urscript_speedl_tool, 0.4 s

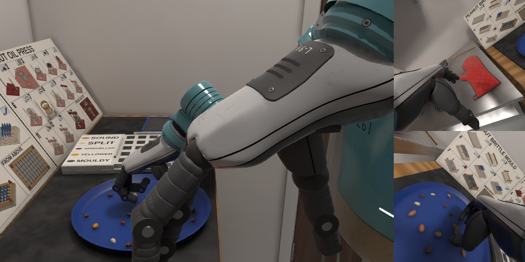R -101 365 579, -6 100 0, -100 -6 5, 8, tips 18 30 106, 18 63 108, 6 44 74. L 32 155 189, 0 100 0, 98 0 21, 96, tips 15 12 123, 21 -106 124, 4 -106 125. Base. Camera 391, 0 35 94, 100 0 0

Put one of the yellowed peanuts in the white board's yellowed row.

speedl(in_tool([0.001, -0.002, 0.019, 0.00, 0.00, 0.00]), a=5) # right
rq_move(233) # right
set_thumb([0.000, 0.000, 0.000]) # right
set_index([0.000, 0.000, 0.000]) # right
set_middle([0.000, 0.000, 0.000]) # right
speedl(in_tool([0.000, 0.000, 0.000, 0.00, 0.00, 0.00]), a=5) # left
rq_move(0) # left
set_thumb([0.000, 0.000, 0.000]) # left
set_index([0.000, 0.000, 0.000]) # left
set_middle([0.000, 0.000, 0.000]) # left
set_base([0.000, 0.000, 0.000])
